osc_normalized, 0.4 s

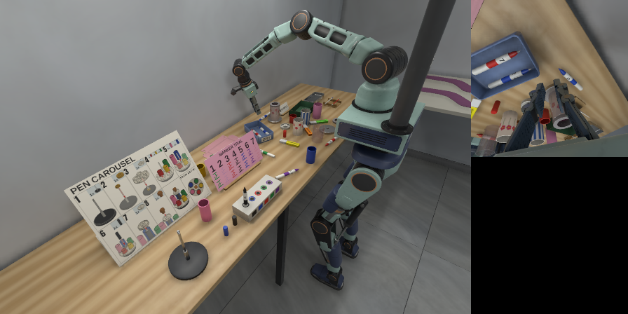R 627 -58 863, -11 -33 -94, 86 -50 7, 21. Base. Camera -157 963 1491, 56 -57 -60, -75 -65 -8

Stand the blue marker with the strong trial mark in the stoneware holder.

[0.077, -0.114, -0.005, -0.164, 0.084, 0.403, 0.69, 0.000, 0.000, 0.000]
